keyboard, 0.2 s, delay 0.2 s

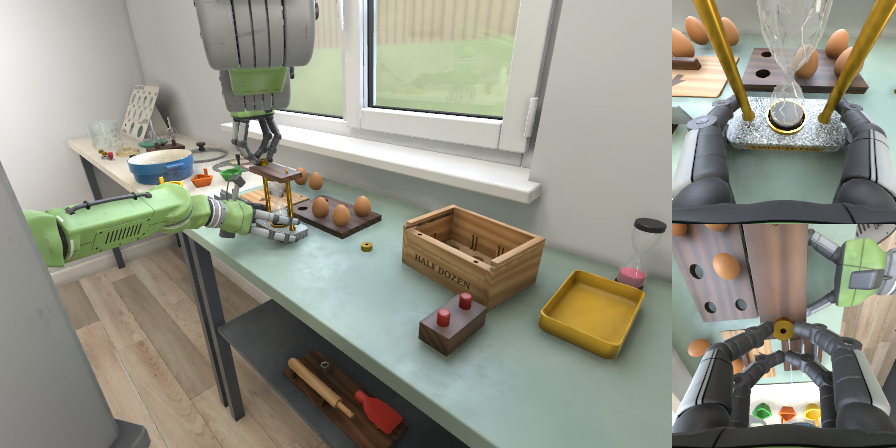R -192 215 845, 0 100 0, -77 0 -64, 19, tips 19 -17 147, 18 17 146, -18 7 143, -18 -6 143. L -160 360 792, 66 42 62, 69 0 -73, 103, tips 18 64 149, 18 -55 151, -18 -73 146, -18 79 143. Base. Camera 390, -2 43 90, 100 4 0

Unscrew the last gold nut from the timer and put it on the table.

R> a2 s6 q18 x14 thumb 0 -2 1 index 0 4 1 middle 0 4 1 ring 0 -3 1 L> x16 thumb 0 -4 1 index 0 7 0 middle 0 7 1 ring 0 -6 1
